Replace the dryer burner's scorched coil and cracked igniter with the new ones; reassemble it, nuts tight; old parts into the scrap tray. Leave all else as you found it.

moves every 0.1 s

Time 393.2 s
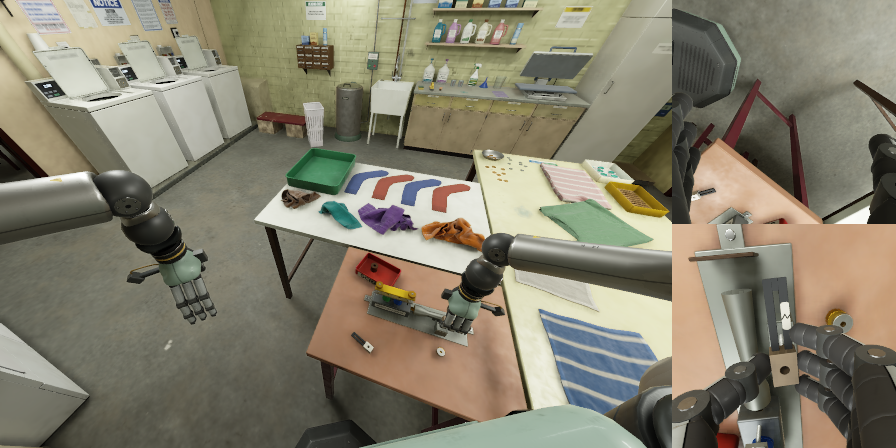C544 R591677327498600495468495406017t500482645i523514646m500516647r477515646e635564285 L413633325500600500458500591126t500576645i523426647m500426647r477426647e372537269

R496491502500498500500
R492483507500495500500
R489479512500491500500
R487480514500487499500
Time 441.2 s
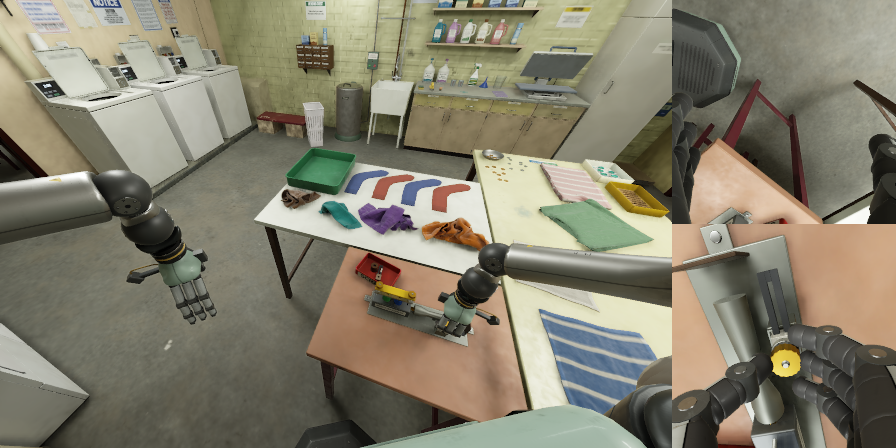C544 R590682327500600500446500416018t500483644i523512645m500519647r477513645e635567285 L413633325500600500459500591126t500576645i523426647m500426647r477426647e372537269

R499499498500554500500
R499499498500554500500
R499499498499554500500
R499498499500553500500t500508497e498500503
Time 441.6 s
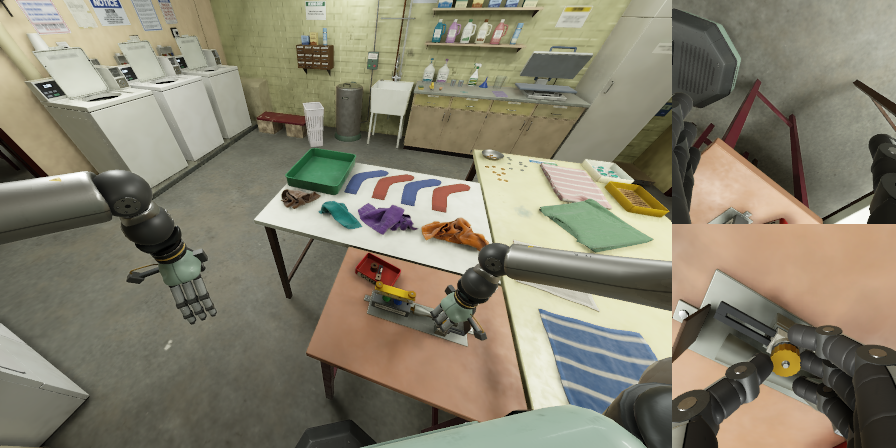C544 R590682327500600500402500480018t500483644i523512645m500519647r477513645e635568284 L413633325500600501458500591126t500576645i523426647m500426647r477426647e372537269

R499499499500554500500
R499499499500554500500t500507498
R499498499500553500500
R499498500500554500500
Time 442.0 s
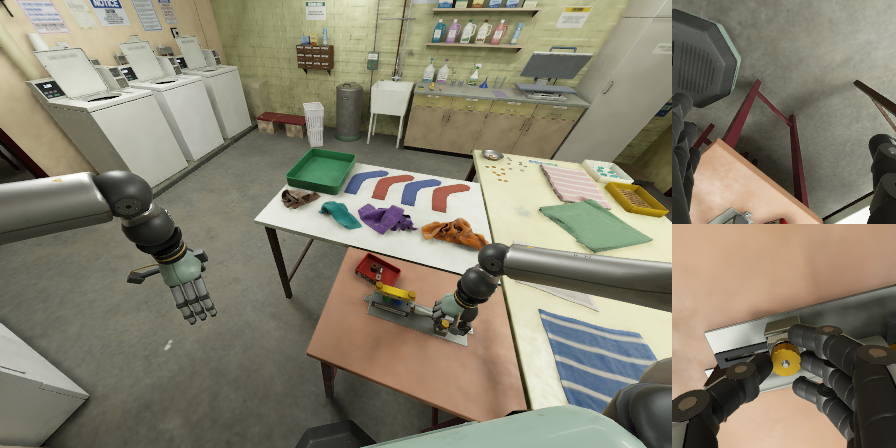C544 R590682327500600500417500556019t500483645i523512645m500519647r477513645e635569284 L413634325500600501458500591126t500576645i523426647m500426647r477426647e372537269

R499499500500554500500
R499499500500554500500t500507498e499501502
R499499500500554500500t500506498i500501501m500492498r500501501
R499499500500553499500
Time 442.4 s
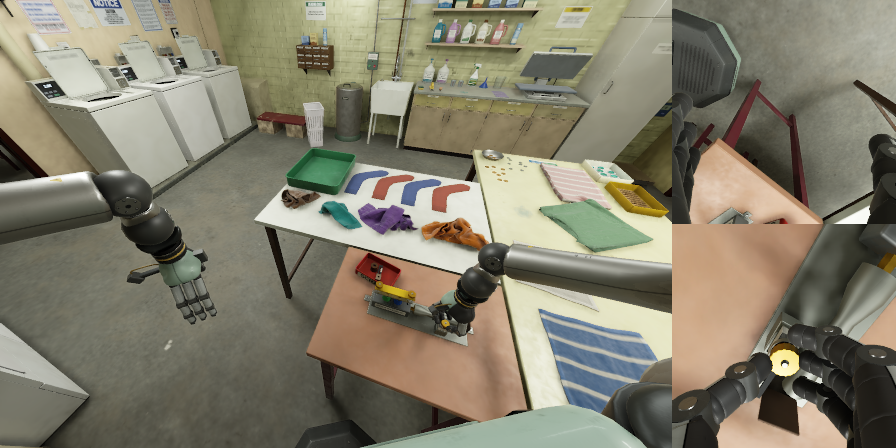C544 R590682327500600500483500598019t500482645i523512645m500518647r477513645e635569284 L413633325500600501458500591126t500576645i523426647m500426647r477426647e372537269

R500499500500554499500t500506498m500494498
R500499500501550500500t500504498i500501500r500501500
R500499500501531500500t500503499i500502500m500495498r500502500
hold
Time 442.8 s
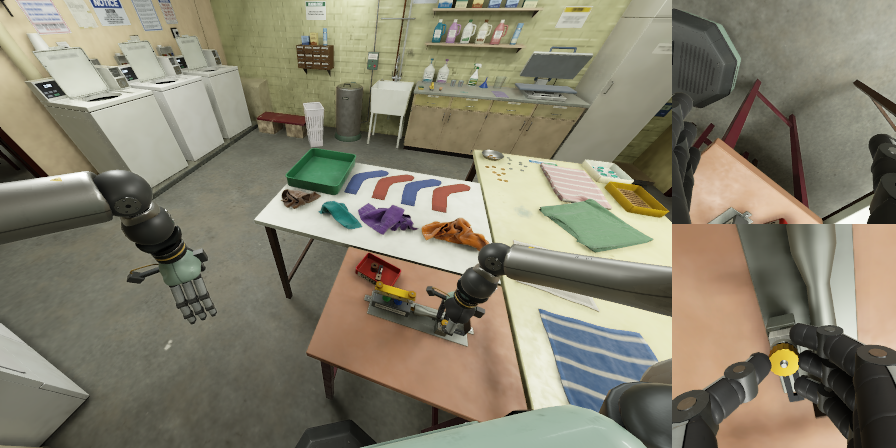C544 R590682327500600500547500588019t500481645i523514646m500518647r477514646e635570283 L413633325500600501459500591126t500576645i523426647m500426647r477426647e372537269

R500499499t500505498i500501500r500501500
R500499499500500500500t500509497i500498500m500493498r500498500
Rt500508498m500494499
Rt500502500i500499500m500498500r500499500
R500499499500499500500t500499500i500502500m500501500r500502500
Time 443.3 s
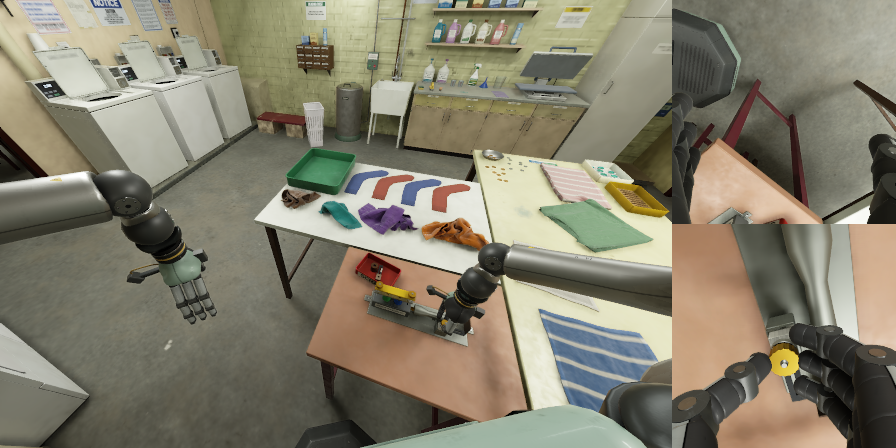C544 R590682327500600500549500587019t500481645i523513646m500518647r477514646e635570283 L413633325500600501459500591126t500576645i523426647m500426647r477426647e372537269

R500499499500498500500t500498500
R500499499500494500500i500503500m500501499r500503500
R500500499500477500500t500499500i500503500r500503500e498496505
R500500499500459500500t500497500i500504500m500503500r500504500
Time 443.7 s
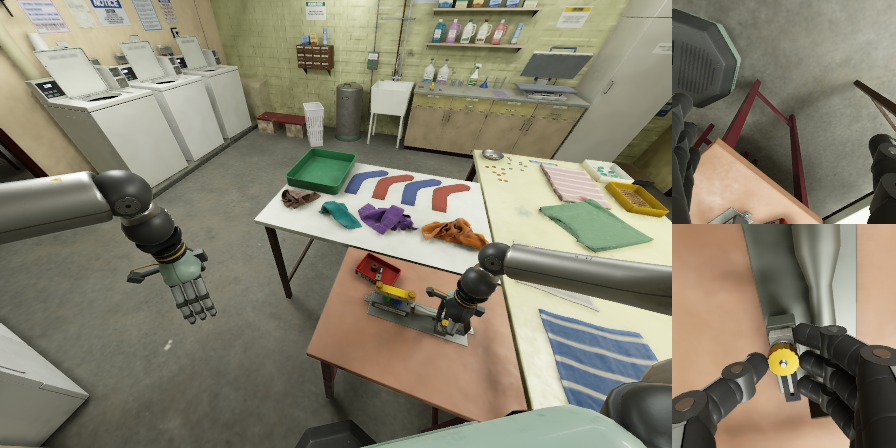C544 R590682327500600500534500594023t500479645i523516646m500519647r477517646e635570284 L413633325500600501459500591126t500576645i523426647m500426647r477426647e372537269

R499500500501450500500t500495499i500507500m500505500r500506500
R500500498500448500500t500495499
R500500498500448500500i500505501r500504501
R500500499500447500500t500499500
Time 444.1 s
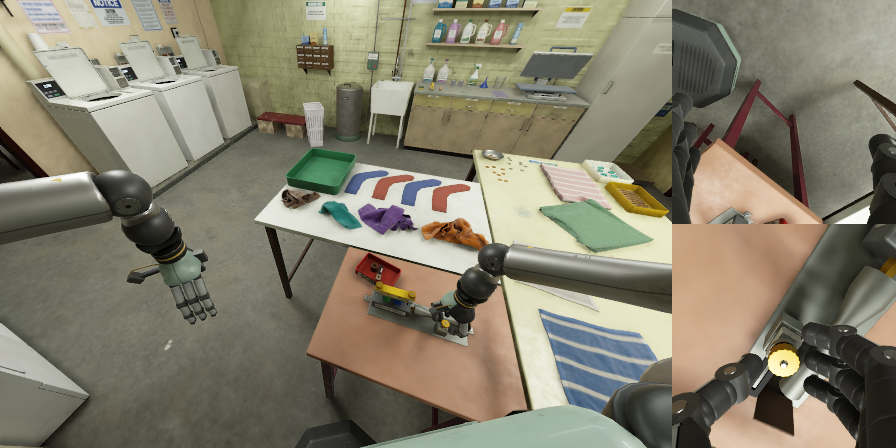C544 R590683327500600500460500591032t500474645i523522646m500524647r477522646e635569284 L413633325500600501459500591126t500576645i523426647m500426647r477426647e372537269

R499500499500447500500r500502501
R499500499500447500500
R500500499500447500500e498497505
R500499499500447500500
